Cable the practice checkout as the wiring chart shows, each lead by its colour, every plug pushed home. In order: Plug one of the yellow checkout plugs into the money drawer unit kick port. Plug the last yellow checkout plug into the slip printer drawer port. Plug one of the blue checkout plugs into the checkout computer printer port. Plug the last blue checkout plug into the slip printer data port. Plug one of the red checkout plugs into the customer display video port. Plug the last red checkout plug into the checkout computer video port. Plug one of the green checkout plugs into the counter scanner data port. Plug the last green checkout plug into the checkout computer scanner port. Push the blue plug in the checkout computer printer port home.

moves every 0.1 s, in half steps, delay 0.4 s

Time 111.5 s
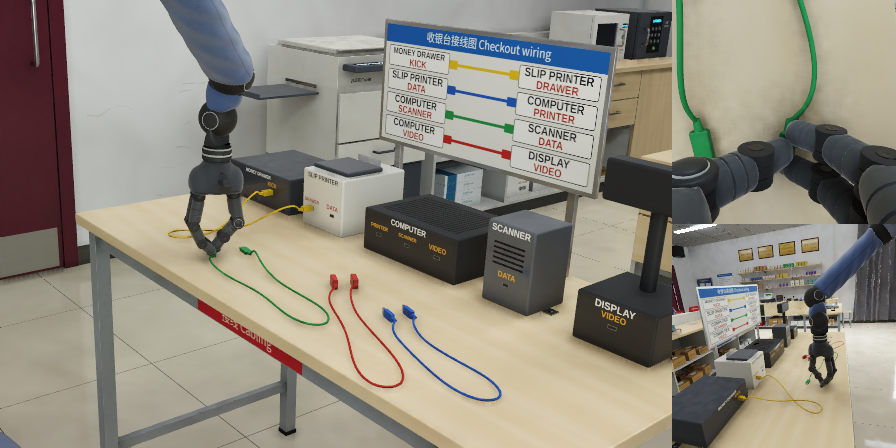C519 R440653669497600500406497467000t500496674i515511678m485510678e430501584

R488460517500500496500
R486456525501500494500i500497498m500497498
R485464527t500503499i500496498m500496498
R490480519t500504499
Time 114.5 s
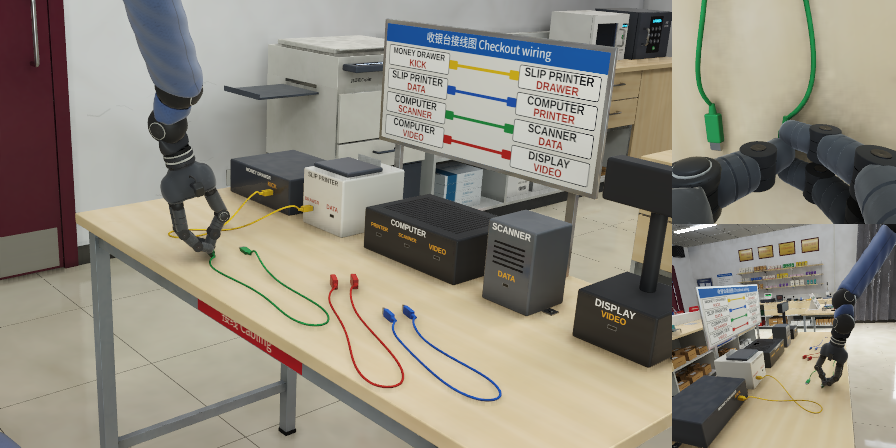C519 R437652668527595512413530461000t500497674i515505677m485505677e422497573

R508504505492500519500t500505497i500496498m500496498
R510506505488500525500t500507496i500494497m500494497
R510508505487500529500t500511494i500491496m500490496
R508508505487500529500t500514492i500489495m500489495
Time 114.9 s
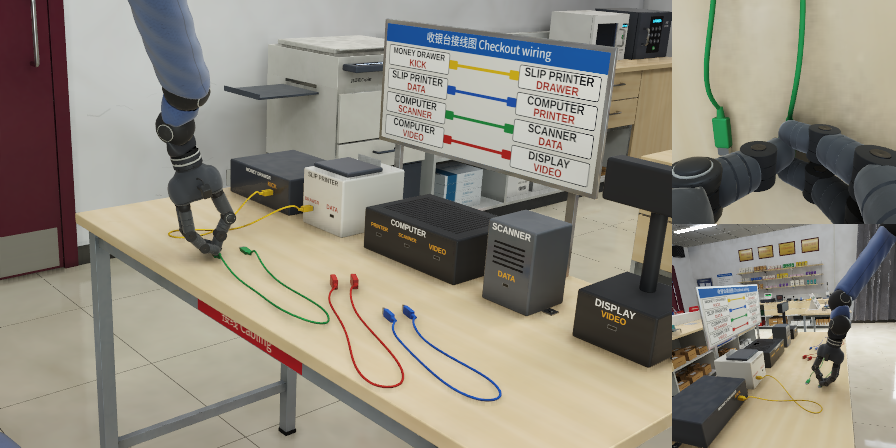C519 R440654670526596512412528461000t500497675i515505676m485505677e423498574

R508510503488500525500t500515492i500489495m500488495
R504510502490500517500i500488495
Rt500515492
Ri500487494m500487494
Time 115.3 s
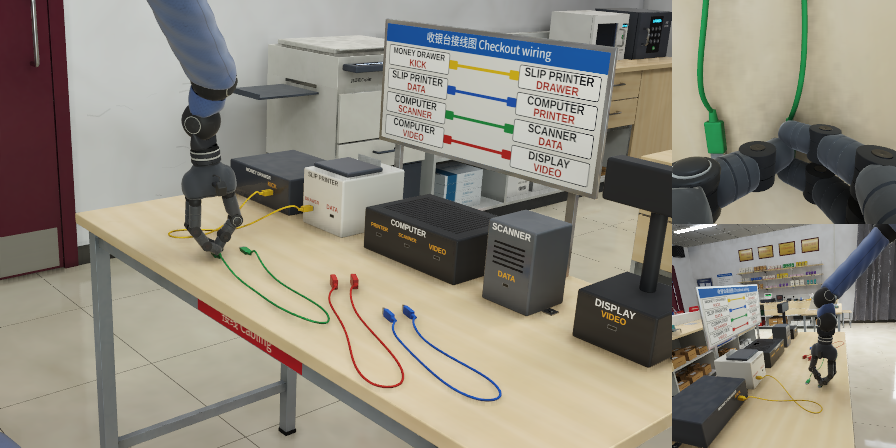C519 R442654670508600505409509460000t500496674i515505676m485505676e426500580

Rt500516491i500486494m500486494
R498508500t500517491
R498498500t500518490i500485493m500485493
R498488502
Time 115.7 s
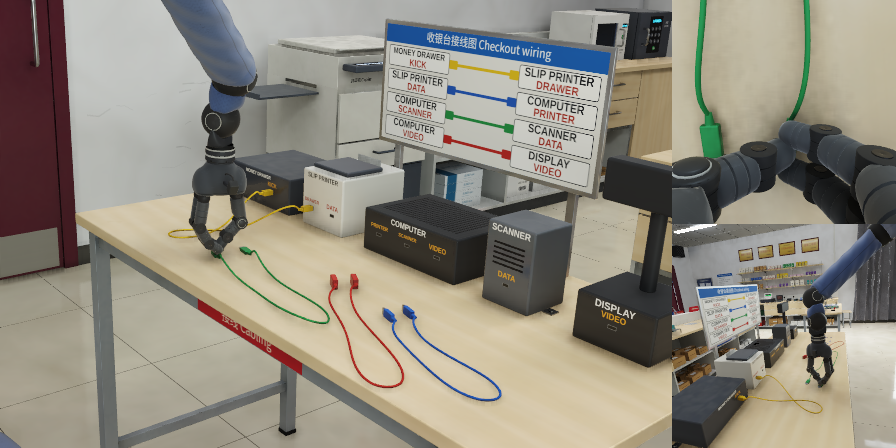C519 R442654670498600500409498460000t500497674i515505676m485505676e430502585

R493470507500500498500t500519489i500484492m500484492
R488456517500500496500m500483492
R484456525t500520489i500483492
R483466527500500498500t500520488m500482491
R490480519t500521487i500482491
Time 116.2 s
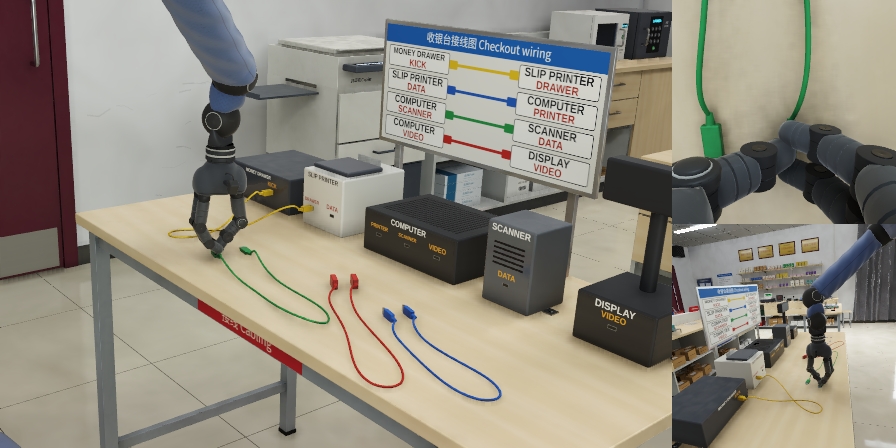C519 R442653671498600499409498459000t500498674i515505676m485505676e430502585

Rt500519489i500484492m500483492
Rt500518489m500485492
Rt500512493i500489495m500489495
Rt500507496i500494497m500494497
